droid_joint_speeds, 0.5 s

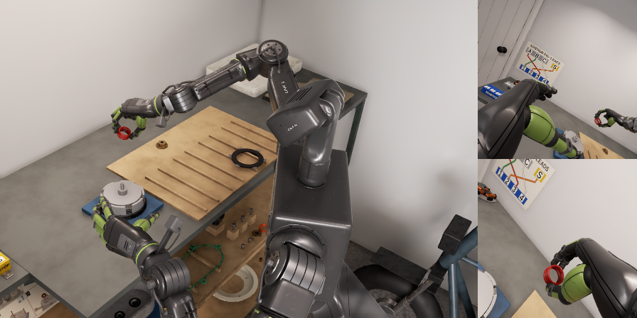R joints -35 119 31 117 45 -46 80, 547 -335 207, 38 -9 -92, 92 -8 38, 30, tips 14 23 124, 24 68 126, 6 68 125, -10 42 56, -22 42 51. L joints 23 46 -3 140 65 -50 80, 407 107 304, 16 -96 -24, -97 -10 -24, 96, tips 15 12 123, 21 -106 124, 4 -106 125, -13 -107 122, -28 -104 102. Torso joints 381. Base. Camera 135 987 1107, 4 -81 -58, -99 -11 9

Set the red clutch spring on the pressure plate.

[-0.22, 0.49, 0.14, -0.20, 0.93, 0.07, -0.31, 0.84, 0.000, 0.000, 0.000, 0.000, 0.000, 0.000, 0.000, 0.000, 0.000, 0.000, 0.000, 0.000, 0.000, 0.000, 0.000, 0.00, 0.00, 0.00, 0.00, 0.00, 0.00, 0.01, 0.00, 0.000, 0.000, 0.000, 0.000, 0.000, 0.000, 0.000, 0.000, 0.000, 0.000, 0.000, 0.000, 0.000, 0.000, 0.000, -0.001, 0.000, 0.000, 0.000]
